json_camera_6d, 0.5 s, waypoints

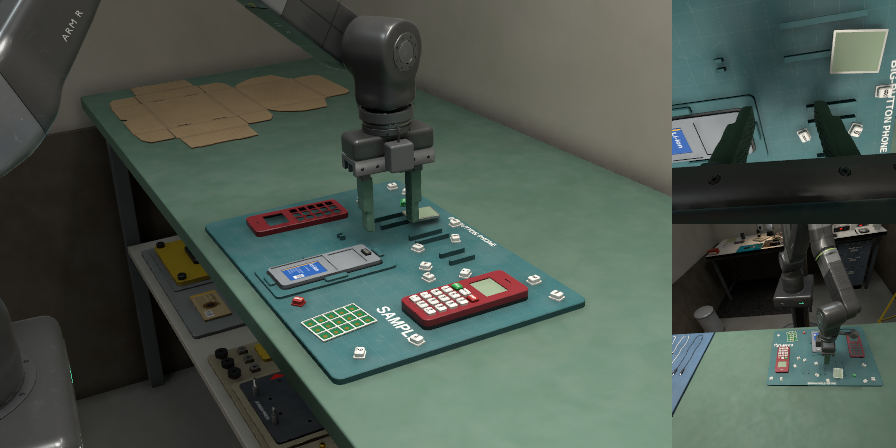R 72 -10 1155, 6 91 40, 93 -20 31, 53. Base. Camera 507, -6 -91 -40
{"arm": {"position": [0.072, -0.010, 1.155], "rotation": [-0.366, -0.352, 0.862, 0.929, -0.199, 0.313], "gripper": 0.053}, "base": [0.000, 0.000, 0.000]}

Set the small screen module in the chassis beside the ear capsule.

{"arm": {"position": [0.117, -0.041, 1.213], "rotation": [-0.304, -0.367, 0.879, 0.950, -0.184, 0.252], "gripper": 0.053}, "base": [0.000, 0.000, 0.000]}
